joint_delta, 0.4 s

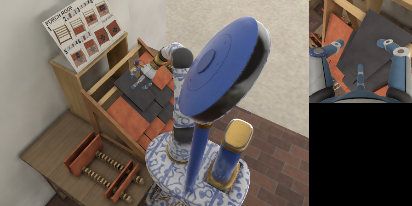R joints 54 25 6 107 48 64 6, 469 -198 1048, 47 53 -71, 27 -85 -45, 90, tips 0 -52 147, 46 26 147, -46 27 147. Torso joints 569. Base. Camera -191 641 2173, 34 -53 -78, -85 -53 -1

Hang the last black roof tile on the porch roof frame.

R364334540685532217613501t500500500i500500500m499500500 B500500500
